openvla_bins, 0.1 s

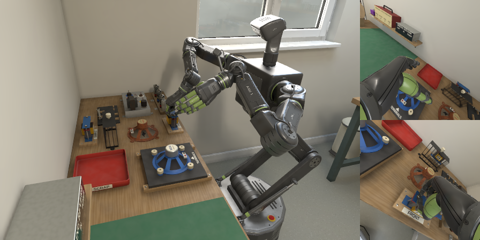R -31 -21 1282, -1 87 49, -94 16 -30, 0, tips 17 37 105, 19 56 108, 6 45 63, -10 43 56, -22 41 51. L 16 -82 915, -78 32 53, 36 -45 81, 96, tips 15 12 123, 21 -106 124, 4 -106 125, -13 -107 122, -28 -104 102. Base. Camera 698, 2 -87 -49

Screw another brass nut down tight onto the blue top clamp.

129 128 128 127 165 147 1 128 128 128 128 128 128 128 128 128 128 128 128 128 128 128 128 128 128 128 128 128 255 128 128 128 128 128 128 128 128 128 128 128 128 128 128 128 128 128 128
